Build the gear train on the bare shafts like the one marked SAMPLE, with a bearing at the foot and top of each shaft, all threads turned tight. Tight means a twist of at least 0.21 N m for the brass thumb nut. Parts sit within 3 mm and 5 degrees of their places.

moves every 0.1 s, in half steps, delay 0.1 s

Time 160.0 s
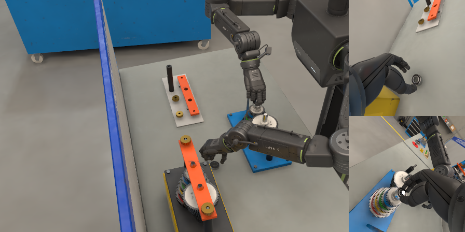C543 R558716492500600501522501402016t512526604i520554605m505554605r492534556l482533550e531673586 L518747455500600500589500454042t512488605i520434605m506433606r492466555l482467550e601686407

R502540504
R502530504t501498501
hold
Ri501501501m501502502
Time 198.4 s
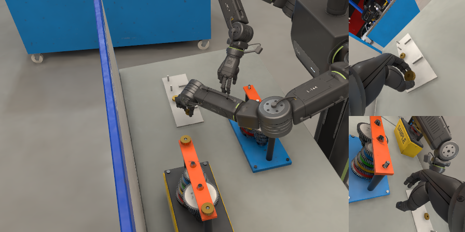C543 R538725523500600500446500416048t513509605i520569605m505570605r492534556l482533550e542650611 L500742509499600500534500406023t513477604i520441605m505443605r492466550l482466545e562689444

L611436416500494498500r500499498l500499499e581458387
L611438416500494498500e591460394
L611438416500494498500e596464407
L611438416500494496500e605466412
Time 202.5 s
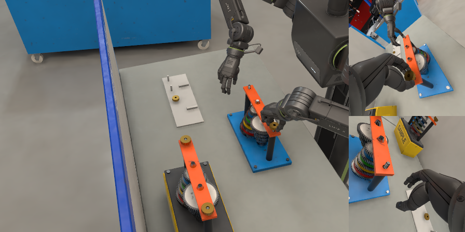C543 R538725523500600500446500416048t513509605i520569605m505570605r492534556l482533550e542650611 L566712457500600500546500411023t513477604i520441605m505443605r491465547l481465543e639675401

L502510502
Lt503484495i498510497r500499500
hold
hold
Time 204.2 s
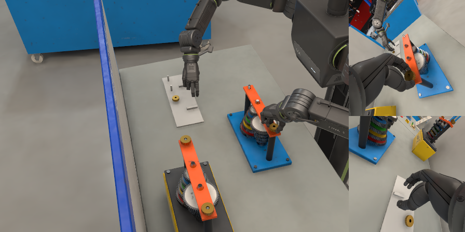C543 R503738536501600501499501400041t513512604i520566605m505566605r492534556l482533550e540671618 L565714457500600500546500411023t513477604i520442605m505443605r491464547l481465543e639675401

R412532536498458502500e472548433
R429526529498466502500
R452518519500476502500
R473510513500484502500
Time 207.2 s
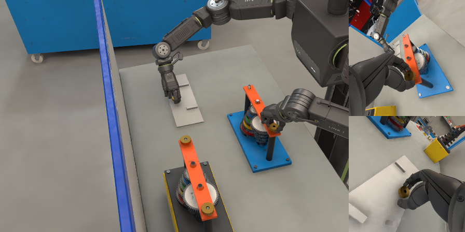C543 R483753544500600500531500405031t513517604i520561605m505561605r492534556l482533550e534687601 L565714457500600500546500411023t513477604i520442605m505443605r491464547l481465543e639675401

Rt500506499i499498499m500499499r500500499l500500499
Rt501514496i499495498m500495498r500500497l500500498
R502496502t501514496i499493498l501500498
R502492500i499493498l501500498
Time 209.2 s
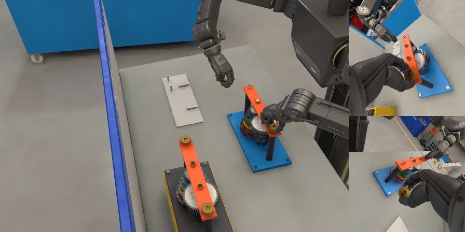C543 R535716521499600500559501419022t513522604i521558605m505557605r491536547l482535543e537663609 L565714457500600500546500411023t513477604i520442605m505443605r491464547l481465543e639675401

R590442463500484498500e496460461
R571456473500488498500
R548470483
R529482491498494500500
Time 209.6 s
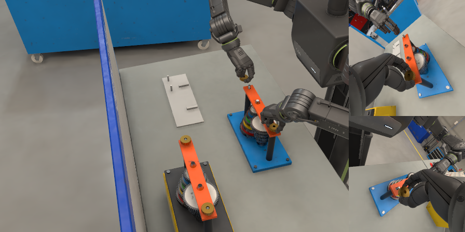C543 R550707514500600501566501425022t513522604i521558605m505557605r491536547l482535543e537656603 L566714457500600500546500411023t513477604i520441605m505443605r491464547l481465543e639675401

R515490495
R508494499500498500500
hold
hold
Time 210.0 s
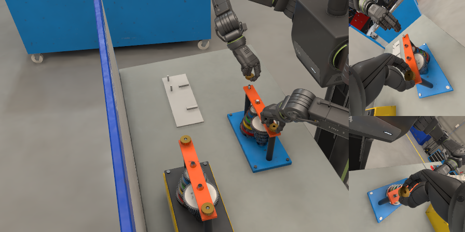C543 R553704512500600500568500426022t513522604i521558605m505557605r491536547l482535543e536655602 L565714457500600500546500411023t513477604i520441605m505443605r491464547l481465543e639675401

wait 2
R500500504
R497500506 L499500506 B499502500
R495500510 L495500508 B497503500
R493498509 L493500509 B496504500
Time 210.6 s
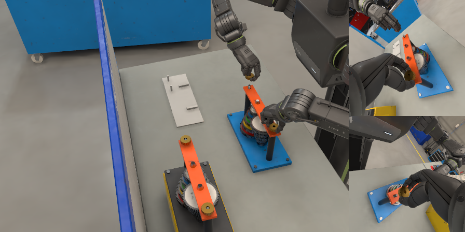C543 R553704512500600500568500426022t513522604i521558605m505557605r491536547l482535543e537655601 L565714457500600500546500411023t513477604i520442605m505443605r491464547l481465543e639675401

R491498511 L491498511 B496506500
R486498515 L488498515 B495507500
R484498515 L484500515t502485496m500509497 B494508500
R482498518 L482500518 B493508500
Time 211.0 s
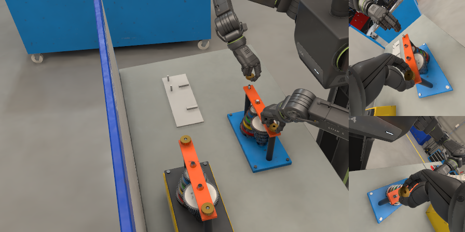C543 R553704512500600500568500426022t513522604i521558605m505557605r491536547l482535543e539656601 L566714457500600500546500411023t513476604i520441605m505442605r491464547l481465543e638675398

R480498520 L480500520i498511497 B493509500
R478498522 L480500522 B492510500
R476498524 L478500522 B492511500
R476498524e506504519 L476500524e456492502 B491512500
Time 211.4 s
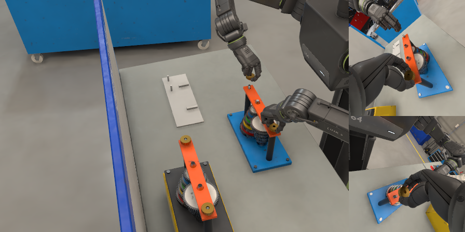C543 R554704512500600500567500426022t513522604i521558605m505557605r491536547l482535543e544657601 L566714457500600500546500411023t513477604i520441605m505442605r491464547l481465543e636675395

R473498526i498490497m500493498r500501500e506504519 L473500526 B491513500
R471498525e506504519 L473498526 B490513500
R471498527 L473500526 B490513500
R469498527 L471500525 B490513500
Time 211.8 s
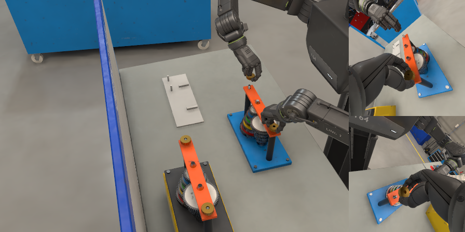C543 R554704512500600500568500426023t513522604i520558605m505557605r491536547l482535543e550658600 L566714457500600500546500411023t513476604i520440605m505441606r491464547l481465543e634674391

R469498527 L471500525 B490513500
R471498525 L471500525 B490513500
R471498527 L473500526 B490512500
R471498525 L473500526 B490512500
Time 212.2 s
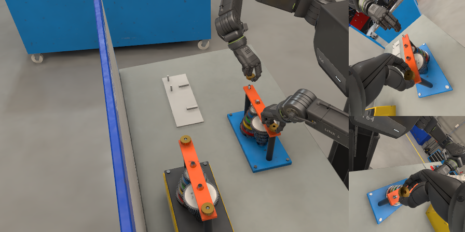C543 R554704512500600500567500426023t513522604i520558605m505557605r491536547l482535543e557660598 L566714457500600500546500411023t513476604i520440605m505441606r491464547l481465543e632673388

R471498525 L473500526 B491512500
R474498524 L476500524 B492512500
R476500524 L478500522 B492511500
R476500522 L478500520 B492510500
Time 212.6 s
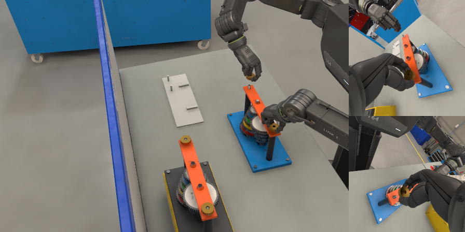C543 R554704512500600500567500426023t513522604i520558605m505557605r491536547l482535543e563661596 L566714457500600500546500411023t513476604i520440605m505441606r491464547l481465543e629673385

R480498520e503500506 L480500518 B493509500
R482498518e502498502 L482500516m500511496 B494508500
R484498517e502498502 L484500515 B494507500
R487498513 L487500513 B495506500
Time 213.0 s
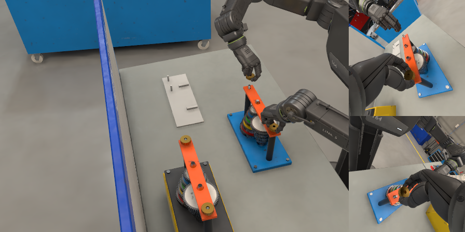C543 R554704512500600500568500426023t513522604i520558605m505557605r491536547l482535543e567661594 L566714457500600500546500411023t513476604i520440605m505442605r491464547l481465543e628673384

R489498511 L491498511 B496505500
R491498509 L493500509 B498503500
L495500508 B498502500
R497498506
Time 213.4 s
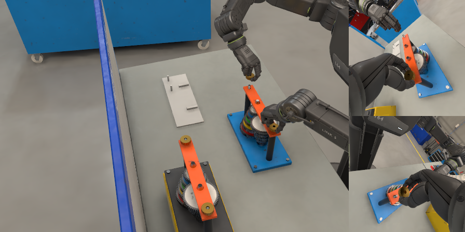C543 R553704512500600500568500426023t513522604i520558605m505557605r491536547l482535543e570662593 L566714457500600500546500411023t513477604i520441605m505442605r491464547l481465543e627673384

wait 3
Lt502483495i499509498m500508497
hold
hold
R504512498
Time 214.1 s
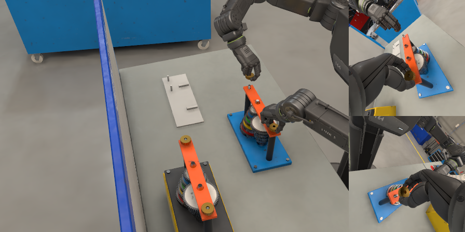C543 R553704513500600500568500426023t513522604i520558605m505557605r491536547l482535543e570662593 L565714458500600500546500411023t513478604i520442605m505443605r491464547l481465543e627673384

R504526496
R504534496
R502534498
R502530500
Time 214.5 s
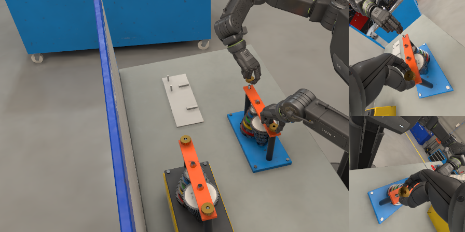C543 R554708512500600500568500426023t513522604i520558605m505557605r491536547l482535543e570663593 L565714458500600500546500411023t513478605i520442605m505443605r491464547l481465543e627673384

R502524500
R504516502
hold
hold
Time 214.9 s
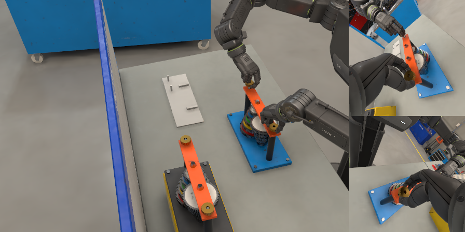C543 R554712512500600500568500426023t513522604i520558605m505557605r491536547l482535543e569665593 L565714458500600500546500411023t513478605i520442605m505443605r491464547l481465543e627673384

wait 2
R502504502
R502510502
R502510502
hold
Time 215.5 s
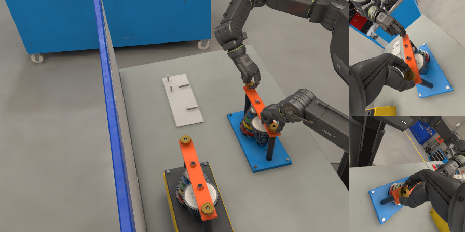C543 R554713512500600500568500426023t513522604i520558605m505557605r491536547l482535543e569666593 L565714458500600500546500411023t513478605i520442605m505443605r491464547l481465543e627673384

hold
hold
R502500502500516500500t502519494i498489497m500492497 L502498504500516500500t501481494i498510497
R502500502500536500500e514492521 L504498504500532500500t501480493m500509497
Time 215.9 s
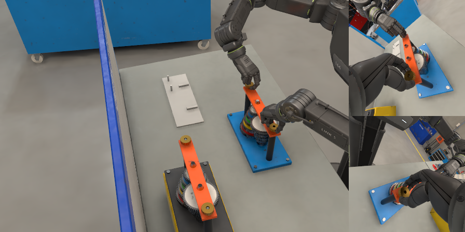C543 R554714512500600500568500426023t513522604i520557605m505557605r491536547l482535543e569666593 L565714458500600500546500411023t513478604i520442605m505443605r491464547l481465543e627673384

R502500502500568500500 L504498504500544500500
R502500504500598500500t503519494 L504498504500548500500
R502500502498618500500e547468557 L504498504500552500500
R502500502498626502500 L502498504500552500500
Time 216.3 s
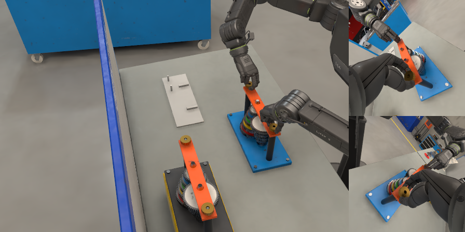C543 R554714512500600501540501409022t512522604i520558605m505557605r491536547l482535543e573665599 L566714458500600500527500404023t513478604i519442605m505443605r491464547l481465543e624674385

R502498502498628502500 L502498504500552500500
R504498502498628500500 L502498502500552500500
R502498500496628500500 L502498502500552500500e464492523
R502498500496630502500 L504498502500554500500e466476523
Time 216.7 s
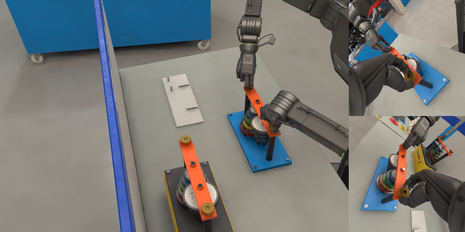C543 R554714513500600502469502405022t513522604i520558605m505556605r491536547l482535543e580657605 L566714458500600500498500400023t512478604i519443605m505444605r491464547l481465543e619676388

R502498500498630504500 L504498502500554500500e467460525
R502498500498632504500e460460418 L504498502500552500500e465458529
R502498498500632504500e463428386 L502498502500552500500e463458529
R500498498500630502500e478390353 L502498502500552500500e465460533
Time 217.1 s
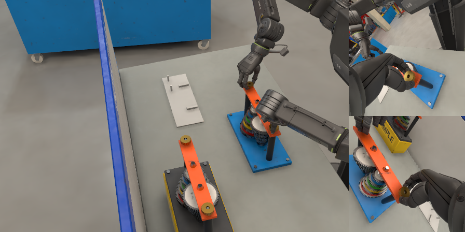C543 R554714513502600501413502450022t512522604i520558605m505557605r491536547l482535543e577651598 L566714458500600500468500405023t512478604i519443605m505444605r491464547l481465543e614671392

R500498498502630502500e503368327 L504498502500552500500t503479493i500508498m500508497e466444539
R500498500504632502500e528366314 L504498502500552500500e467422547
R500498502504632502500e549382308 L504498502500552500500e468404559
R500498502504632504500t506520493e545422332 L504498500500552500500e469394573
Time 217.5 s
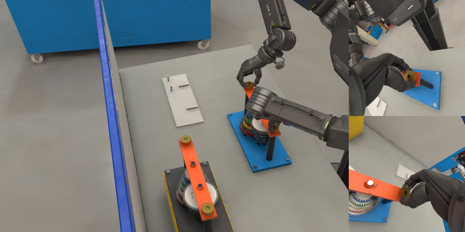C543 R554714512502600499402502521022t510522604i519557605m505557605r491536547l482535543e575632574 L565714458500600500441500419023t514479604i520443605m505445605r491464547l481465543e608662398

R500498502504632502500e534460359 L504498500500552500500e471390590
R502498502502626502500e519490389 L504498500498548500500e474394600
R502498500502590500500 L502498500498534500500e482424581
R502498500500550500500
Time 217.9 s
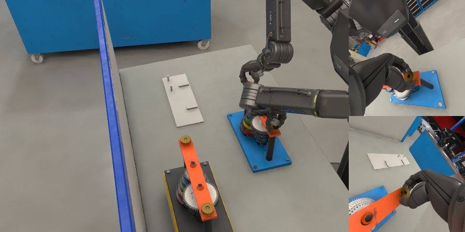C543 R554714512500600500442500582022t511521604i519556605m505556604r491536547l482535543e582622549 L566714458500600501420501440023t513479604i520444605m505445605r491464547l481465543e603645411

R502498500500520500500
hold
hold
hold
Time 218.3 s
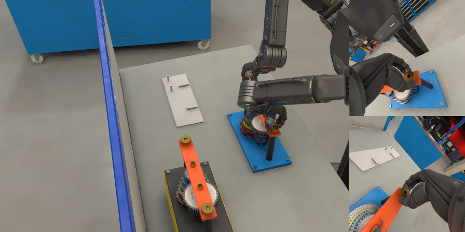C543 R554714512500600500461500592022t511521604i519556605m505556604r491536547l482535543e582622545 L565714458500600500416501446022t514479604i520443605m505444605r491464547l481465543e603639416

R500502500500492500500t503511498i499496499m500496499 L504502500500492502500t500489497i499504499m500504498
R500504500500478500500t499500500i500499500m500499500 L504504500500480502500t500501500i500501500m500501500e506512480
R500504500500444500500t500499500i500501500m500501500 L504506500500442500500i500499500m500499500e526528442
R500504500502408498500t500499500i500502500m500502500 L502506500498404500500t501501500i500498500m500498500e549546406
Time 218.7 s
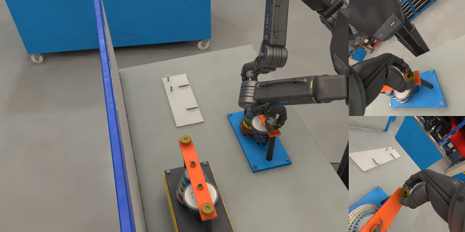C543 R554714512499600500458500591024t511520604i519557605m505556605r491536547l482535543e582622545 L566714458500600500418500443024t513480604i520443605m505444605r491464547l481465543e603639415

R502502500502382498500t500499500i500503500m500503500e496496578 L502502498500376500500t501501500i500497500m500497500e571556388
R504498500500370500500t500499500i500503500m500503500 L502498498500364500500t501502500i500497500m500497500e585556390
R506498503500366500500t501497499i500504500m500505500r500498502l500499503e478532639 L502496502502360500500t500504500i500496500m500494500r500501503l500501503e590550402
R506498503498364500500i500504500r500499502e465570669 L502496504502360502500m500495500e588540422
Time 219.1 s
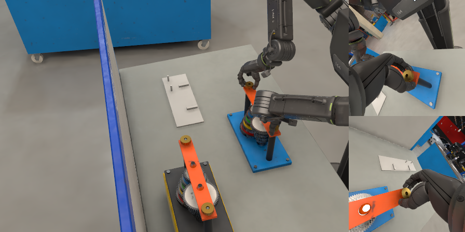C543 R553715512501600500415500553030t511517604i519559605m505559605r491536547l482535543e583621556 L566715458500600498465499406030t514482604i520440605m506440605r491464547l481465543e613647399

R504500502498364500500t501498500r500498505l501498505e461612691 L502496504502360502500t499502500m500497500r500502506l501503504e578516445
R502500502498366502500i501502500r500500504l500500503e475640690 L499494506504362502500r500500503l501501504
R499498506498376504500r500500503l500500502e498628661 L501494506506372503500r500500503e542442506
R499498508498388504500t500501500r500500502l500500501e514608624 L505494507504384502500m500501500r500500502l500500502e521456510
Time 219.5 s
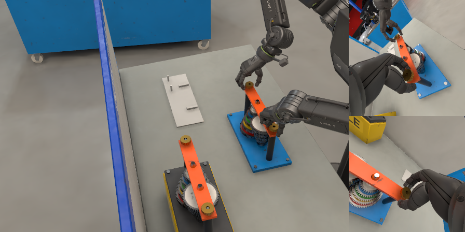C543 R554715512502600500403502478036t512514604i519563605m505563605r491534552l482533547e577635584 L565716457501600497543497410036t513485604i520437605m506436605r491466552l482467547e626649389

R499498506498392504500l500500501e521576589 L505496507504390502500e500498502
R500500502498390502500r500500502 L502496502502384502500r500500501l500500501e476526500
R498498500498384502500l501500501e510550541 L496496500502376504500r500500501
R496496500498378502500l501499501 L494494499501370506500
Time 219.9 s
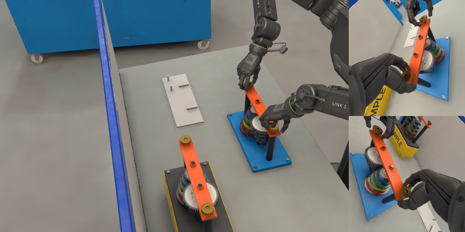C543 R554715513501600501436502423036t512515604i520564605m505563605r491534554l481534549e580649601 L567715458502600499589497455036t513485604i520437605m506437605r491466554l482467549e628646390

R496496502496374500500r500499501l501500501 L496494502499368506500e418458576
R498496502496370500500l500500501 L498496504500364504500r500501501e416420616
R500496500494366497500 L500498502498362502500e426388656
R504496498494364497500 L502498498496360502500e444380685
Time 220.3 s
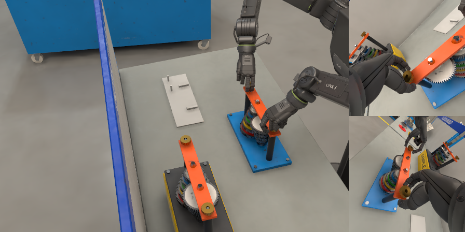C543 R553715513500600503500503400036t512515604i520564605m505563605r491534555l482533550e578658603 L566715459501600501596498527036t513485604i520437605m506437605r491466555l482467550e616641400

R504496496496364498500 L502496496496358502500e461394693
R504498496496368500500e447510408 L502494496496360502500e466436661
R505498494498374500500m501501500e456466395 L502494496496368502500e471468632
R505498494498406500500e475446411 L502496498498402500500e479488590
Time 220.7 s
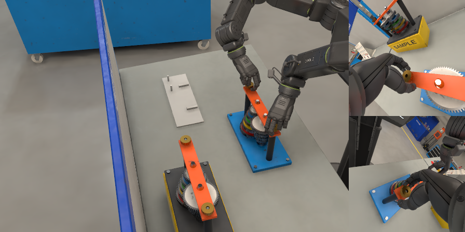C543 R553715513500600501570501428036t512515604i520564605m505563605r491534555l482533550e569663592 L566715458500600501548499588036t513485604i520437605m506437605r491467556l482467550e608624429

R502496496500446500500 L502498500500444500500
L502498500500476500500
hold
hold
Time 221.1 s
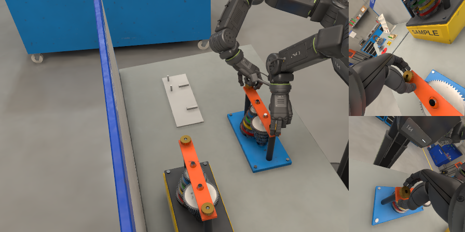C543 R554715512500600500593500462036t512515604i520564605m506564605r491534555l482533550e566656581 L566715458500600500507500600036t513485604i520437605m506437605r491467556l482467550e606622440

R502500500 L502500500
hold
hold
R504500496 L504500496
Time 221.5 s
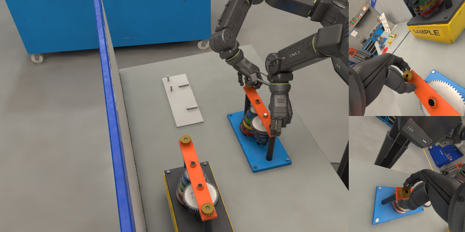C543 R553715513500600500593500463036t512515604i520564605m506564605r491534555l482533550e566656581 L566715458500600500506500600036t513485604i520437605m506437605r491467556l482467550e606622440

hold
L502498496
hold
hold
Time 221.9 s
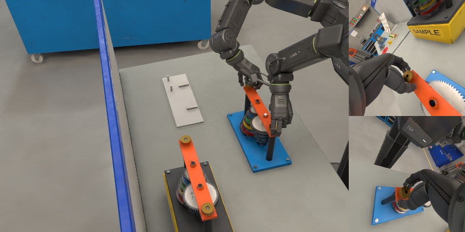C543 R554715512500600500593500463036t512515604i520564605m506564605r491534555l482533550e566656581 L566715458500600500506500600036t513485604i520437605m506437605r491467556l482467550e606622440

hold
R502498500500504500500t500504500i500496500m500496500 L502500498500504500500t500496500i500504500m500504500
R502498500500508500500m500491500 L502500500500508500500t500495500m500505500
R502498500500514500500t500504500i500496500m500496500 L504500500500514500500i500504500m500505500
R502500498500524500500t500503500i500496500m500496500 L504498500500526500500t500496500i500504500m500505500
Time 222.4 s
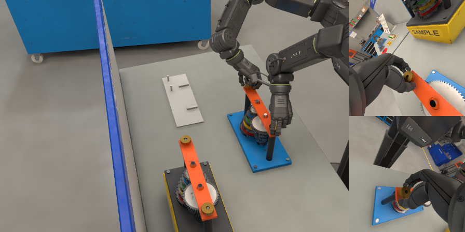C543 R554715512500600500592500460029t512518604i520560605m506559605r491534555l482533550e566656581 L566715458500600500509500600029t513482604i520440605m506441605r491467556l482467550e606622439

R502500498500554500500t500503500i500496500m500501500e517492536 L502498498500558500500t500501500i500504500m500504500
R502500500500586500500t500503500i500496500 L502500498500592500500t500501500i500502500m500501500e526496440
R502498500500610500500t501502500i499499500m499498500e540496580 L502500500502618500500t500492499i499502500m500503499r500500499
R502498500500620500500t501509498i499495498m499494498r500500498l501500498 L504498502502630500500t501482496i499505499m500506498r500500497l501500498e538524377
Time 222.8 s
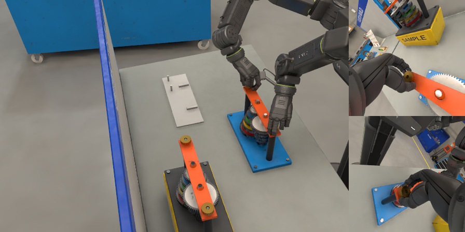C543 R554715512500600501574500432026t512520604i521558606m506560605r491534555l482533550e569655587 L565715458501600500543500590027t513482605i520443605m505443605r491467556l482467550e608621436

R502496498498624500500t502516495i498491497m499490497e549490573 L504498502502634500500t501478494i499508498m499509496e542558343
R500496498498624502500t502518494i498489497m500489496r500500497l501500498e548480561 L504498500502634502500t500481494i499509497m499510496e548600318
R500494496498622502500t502517495i498488497m500489496l500500498e542480546 L504498498502632502500t500481494i499511497m499513495r500500498l500500498e558630317
R502492496496620500500m500491497r500500498e534464523 L502498496502630504500r500500498e568634342
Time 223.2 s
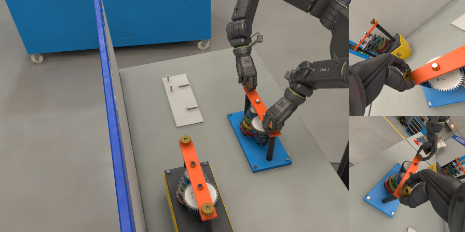C543 R553716513500600502512502401020t513524603i520557605m505556605r492533553l482533548e577653599 L566715458502600500594498535022t514478604i520443605m505443605r492467553l482467548e615628413

R504492496496618500500t501517495r500500498l500500498e521474510 L502498496500628504500r500500498l500500498e570620378
R504492498496616502500t501518494m500493497r500500498e504490498 L502498496500624504500
R502492498498616502500 L502498496502622502500r500500498l501499498e547558450
R500490498498616504500r500500498l501501498 L500496498504622502500e525556466
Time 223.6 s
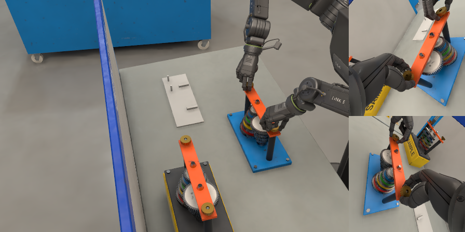C543 R554716513501600502448502415020t511523604i520556605m505555605r492533551l482533546e581649602 L566715458501600498593498463022t514478604i520444605m504443605r492467551l482467545e626647391

R498492496498618504500 L500496498504624502500
R498492496498620504500e462462414 L500496498504628502500t499482494r500499498l500500499
R498492496498624504500r500501499l500500499e469436384 L500496500504632500500
R500492496500624504500e490400354 L500494500506634499500
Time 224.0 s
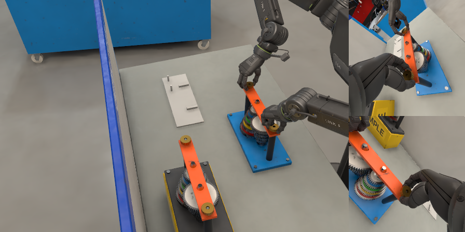C543 R554716512502600501406502466020t511523604i520556605m505555605r492533549l482534544e576646594 L566716458500600497546497412021t515477604i520443605m504443605r492466549l482466544e628656386

R500492498502626502500e517378331 L500494500506636499500
R498492500502626502500e542380319 L500494502506636499500t497483494i498512496r500499499l500499499
R498490500502626504500t505518495r500501499l500501499e540416339 L502494502506636499500e409502565
R500490502502624504500e529456370 L503494506504632496500e410434594
